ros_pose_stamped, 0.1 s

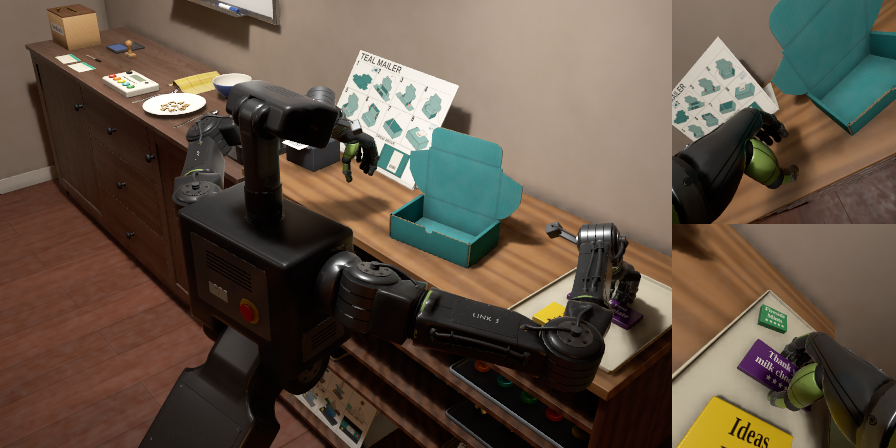R 544 -423 19, 0 0 -100, 100 -9 0, 57, tips 15 14 125, 21 86 126, 4 88 125, -13 86 122, -27 84 110. L 488 183 136, 0 0 -100, -99 15 0, 47, tips 15 -16 124, 21 -78 125, 4 -78 125, -13 -79 121, -27 -80 109. Base. Camera -675 -811 878, 64 59 -50, 67 -74 -1
right_pose: {position: {x: 0.5439, y: -0.4235, z: 0.0191}, orientation: {x: 0.740, y: 0.673, z: -0.003, w: 0.000}}
right_gripper: {position: 0.0574}
right_thumb: {thumb_x: 0.0155, thumb_y: 0.0142, thumb_z: 0.1249}
right_index: {index_x: 0.0211, index_y: 0.0855, index_z: 0.1260}
right_middle: {middle_x: 0.0037, middle_y: 0.0876, middle_z: 0.1254}
right_ring: {ring_x: -0.0129, ring_y: 0.0860, ring_z: 0.1217}
right_little: {little_x: -0.0266, little_y: 0.0843, little_z: 0.1105}
left_pose: {position: {x: 0.4878, y: 0.1832, z: 0.1356}, orientation: {x: -0.653, y: 0.757, z: 0.001, w: 0.001}}
left_gripper: {position: 0.0467}
left_thumb: {thumb_x: 0.0149, thumb_y: -0.0161, thumb_z: 0.1239}
left_index: {index_x: 0.0210, index_y: -0.0777, index_z: 0.1250}
left_middle: {middle_x: 0.0040, middle_y: -0.0778, middle_z: 0.1249}
left_ring: {ring_x: -0.0129, ring_y: -0.0790, ring_z: 0.1211}
left_little: {little_x: -0.0271, little_y: -0.0804, little_z: 0.1092}
base: {forward: 0.0000, left: 0.0000, turn_left: 0.000}

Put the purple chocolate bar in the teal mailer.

right_pose: {position: {x: 0.5440, y: -0.4237, z: 0.0187}, orientation: {x: 0.740, y: 0.673, z: -0.003, w: 0.000}}
right_gripper: {position: 0.0394}
right_thumb: {thumb_x: 0.0154, thumb_y: 0.0238, thumb_z: 0.1230}
right_index: {index_x: 0.0212, index_y: 0.0778, index_z: 0.1251}
right_middle: {middle_x: 0.0037, middle_y: 0.0812, middle_z: 0.1244}
right_ring: {ring_x: -0.0129, ring_y: 0.0805, ring_z: 0.1217}
right_little: {little_x: -0.0276, little_y: 0.0829, little_z: 0.1095}
left_pose: {position: {x: 0.4881, y: 0.1832, z: 0.1354}, orientation: {x: -0.653, y: 0.757, z: 0.001, w: 0.000}}
left_thumb: {thumb_x: 0.0151, thumb_y: -0.0166, thumb_z: 0.1239}
left_index: {index_x: 0.0210, index_y: -0.0772, index_z: 0.1250}
left_middle: {middle_x: 0.0041, middle_y: -0.0773, middle_z: 0.1249}
left_ring: {ring_x: -0.0129, ring_y: -0.0792, ring_z: 0.1212}
left_little: {little_x: -0.0272, little_y: -0.0800, little_z: 0.1092}
base: {forward: 0.0000, left: -0.0001, turn_left: 0.000}
